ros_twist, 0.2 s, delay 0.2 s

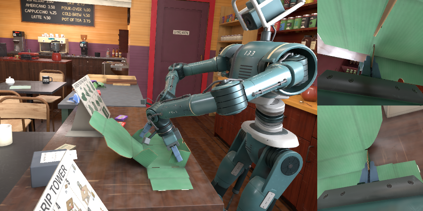R 523 -83 57, 53 -2 -85, 1 -100 2, 2. L 392 138 45, -47 0 -88, 2 -100 0, 2. Base. Camera 600 986 462, -13 -96 -24, -99 12 6

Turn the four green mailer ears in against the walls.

right_twist: {linear: {x: 0.000, y: 0.000, z: 0.000}, angular: {x: 0.00, y: 0.00, z: 0.00}}
right_gripper: {position: 0.000}
left_twist: {linear: {x: 0.080, y: 0.010, z: 0.035}, angular: {x: 0.03, y: -0.49, z: -0.01}}
left_gripper: {position: 0.040}
cmd_vel: {linear: {x: 0.000, y: 0.000}, angular: {z: 0.00}}
